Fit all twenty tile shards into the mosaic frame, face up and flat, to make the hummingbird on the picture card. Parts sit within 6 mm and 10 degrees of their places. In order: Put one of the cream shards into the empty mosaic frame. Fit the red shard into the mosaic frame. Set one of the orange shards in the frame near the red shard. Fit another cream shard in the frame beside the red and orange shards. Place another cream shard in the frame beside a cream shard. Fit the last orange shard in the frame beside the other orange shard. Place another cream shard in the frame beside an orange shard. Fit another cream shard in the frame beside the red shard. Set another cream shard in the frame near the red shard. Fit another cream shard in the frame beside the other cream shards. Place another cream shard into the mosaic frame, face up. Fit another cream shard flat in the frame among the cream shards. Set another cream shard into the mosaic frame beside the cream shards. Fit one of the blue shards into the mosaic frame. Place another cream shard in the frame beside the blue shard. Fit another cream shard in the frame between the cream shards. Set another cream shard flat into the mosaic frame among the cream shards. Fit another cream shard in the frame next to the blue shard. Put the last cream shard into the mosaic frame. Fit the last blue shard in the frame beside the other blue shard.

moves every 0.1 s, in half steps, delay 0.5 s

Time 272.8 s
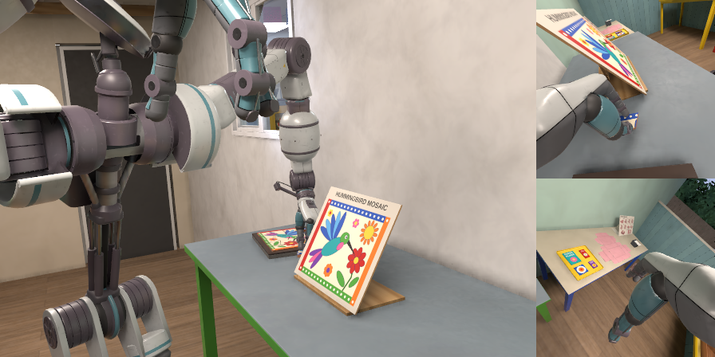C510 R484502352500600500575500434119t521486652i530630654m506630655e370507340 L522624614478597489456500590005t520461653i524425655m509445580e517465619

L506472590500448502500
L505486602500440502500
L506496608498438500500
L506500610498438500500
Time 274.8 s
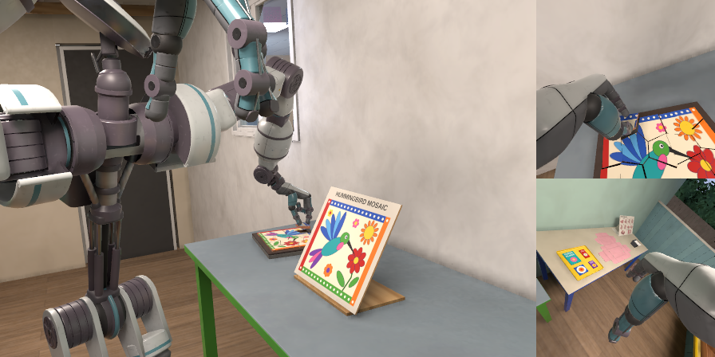C510 R484503352500600500575500434119t521486652i530630654m506630655e370507340 L527622688511595472409499459006t520460653i524425655m509444579e512482632

hold
L500506498498498502500
L503510497495496503500
L502508498
L502504500
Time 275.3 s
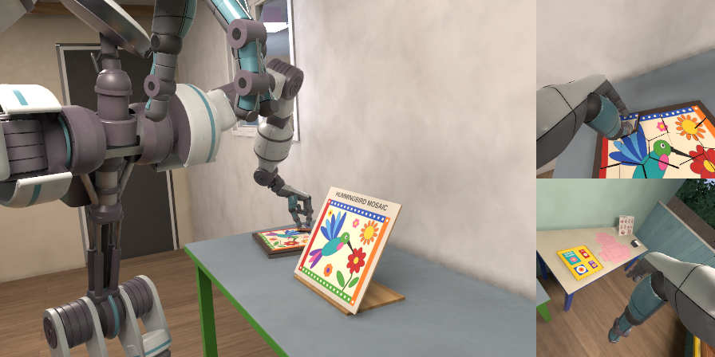C510 R484503352500600500575500434119t521486652i530630654m506630655e370507340 L527623688511596473409499459006t520460653i524425655m509444579e512482632

L500506500
L498510500
L496508499
L496506501
L496502501
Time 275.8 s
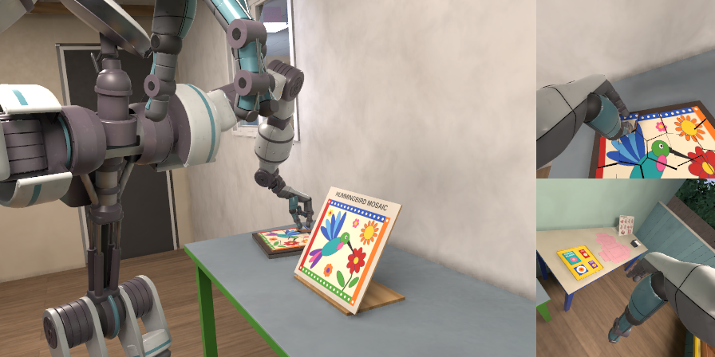C510 R484503352500600500575500434119t521486652i530630654m506630655e370507340 L528624688511595471409497458006t520460653i524425655m509444579e512483632

L498500500
L500502498
hold
L500502500
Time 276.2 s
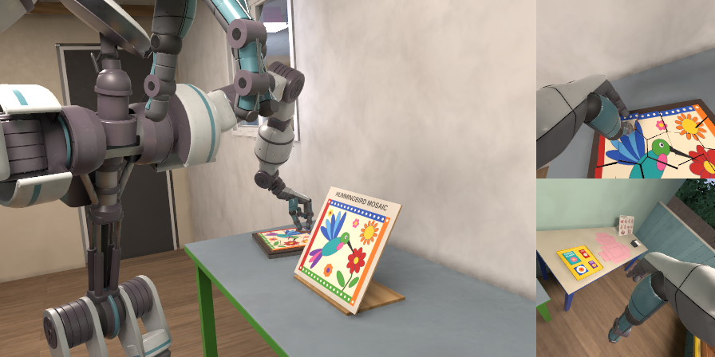C510 R484502352500600500575500434119t521486652i530630654m506630655e370507340 L527626688511595471409497458006t520460653i524425655m509444579e513485632

hold
hold
hold
L500502500t503482495i503518494m500500501
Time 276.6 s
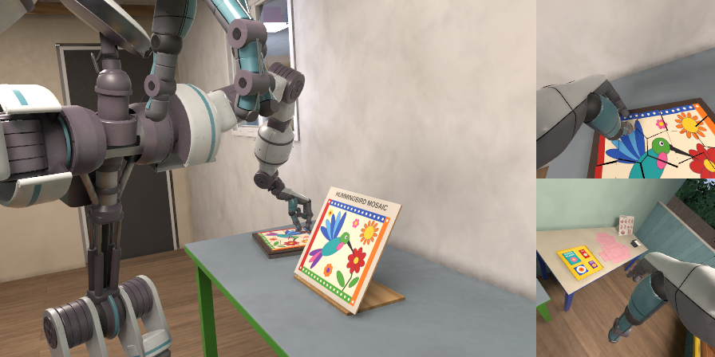C510 R484502352500600500575500434119t521486652i530630654m506630655e370507340 L527626688511595471409497458006t520460653i524425655m509444579e513485633

L500504500t503491497i502508497m500502504
Lt502501499i500497499m500500508
L500500500t502505500i499493500m500501508
L500494500t501506500
L500490500i499496500m500500503
L500484500t500502500m500500503
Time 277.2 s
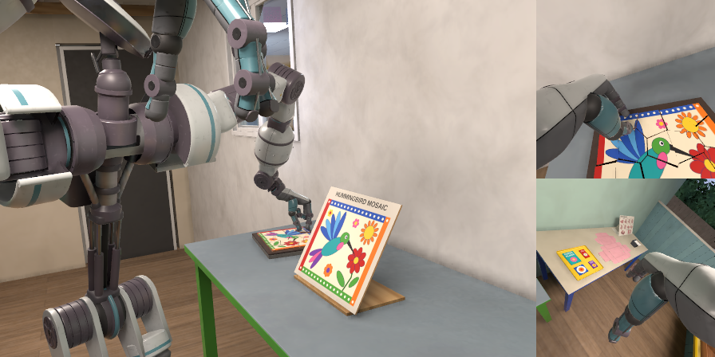C510 R484503352500600500575500434119t521486652i530630654m506630655e370507340 L527627688511595471409497458006t520461653i524425655m509444579e513486633

L500482500
L500486500m500500503
hold
Lm500500502
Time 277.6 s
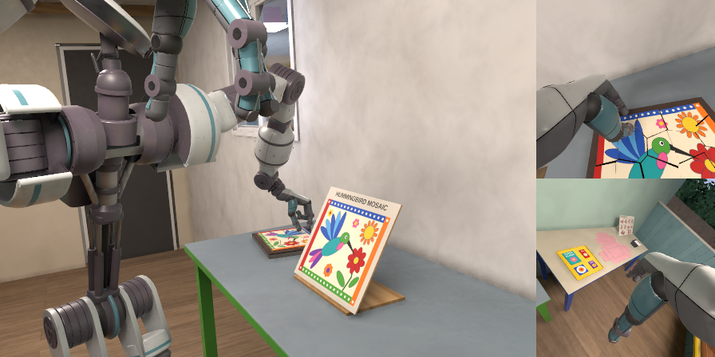C510 R484502352500600500575500434119t521486652i530630654m506630655e370507340 L527626688511595471409497458013t522465653i523419655m509446588e513485632

L500500500
hold
hold
L495492497502500500500t500502500i500498500
